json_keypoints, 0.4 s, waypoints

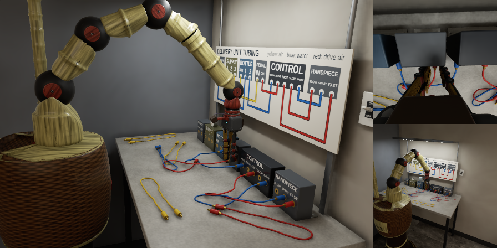R 692 -44 69, 1 0 -100, 0 -100 0, 24. Base. Camera 128 -1084 516, 32 91 -26, 94 -33 2
{"arm": {"points": [691.5, -44.0, 188.9, 692.5, -21.9, 68.9, 692.4, -66.2, 68.9]}, "base": [0.0, 0.0, 0.000]}

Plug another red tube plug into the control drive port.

{"arm": {"points": [659.8, -30.3, 229.1, 661.1, -8.0, 109.1, 661.0, -52.4, 109.1]}, "base": [0.3, -0.1, 0.001]}
